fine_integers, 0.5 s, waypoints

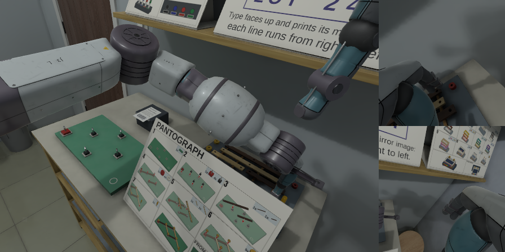R 590 -99 522, 0 -1 -100, 87 -50 0, 119, tips 21 -14 152, 30 130 154, 6 130 155. L 870 46 61, 3 1 -100, -97 -24 -4, 119, tips 21 13 152, 34 -128 154, 9 -129 154. Base. Camera 334 -136 609, 48 66 -58, 83 -56 6
59030,-9889,52164,27166,15681,-97,11900,2130,-1358,15191,2992,12958,15360,577,13027,15451,86968,4580,6149,-24555,19142,-330,11900,2130,1254,15216,3384,-12797,15429,924,-12935,15433,0,0,0

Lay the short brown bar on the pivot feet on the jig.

59038,-9825,52126,27163,15676,-68,11900,2125,-1353,15192,2996,12954,15362,572,13022,15453,86214,9188,6149,-24847,19223,-25,8052,2155,-1021,15294,3372,-10791,15433,918,-11012,15432,4,-13,2
